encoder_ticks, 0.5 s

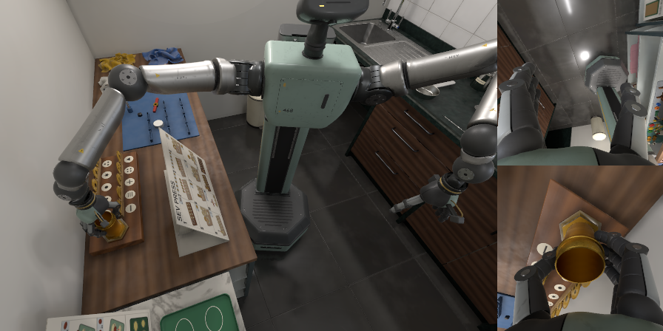R joints -58 118 22 63 -60 30 126, 478 -672 889, 0 1 -100, 81 -59 -1, 52, tips 0 -35 145, 23 30 146, 0 35 147, -23 26 146. L joints -23 131 17 122 -59 25 -127, 435 372 1015, 0 0 -100, 0 -100 0, 126, tips 0 76 145, 23 -74 147, 0 -74 147, -23 -74 147. Torso joints 716. Base. Camera 822 -192 1706, -61 1 -79, -4 100 4
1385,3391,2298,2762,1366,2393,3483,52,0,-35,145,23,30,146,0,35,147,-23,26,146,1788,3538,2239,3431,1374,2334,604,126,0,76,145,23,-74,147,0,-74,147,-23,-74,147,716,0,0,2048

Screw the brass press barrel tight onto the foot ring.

1388,3396,2293,2758,1369,2402,3462,57,0,-37,144,23,32,146,0,37,147,-23,28,146,1787,3538,2239,3431,1374,2334,604,126,0,76,145,23,-74,147,0,-74,147,-23,-74,147,716,0,0,2048
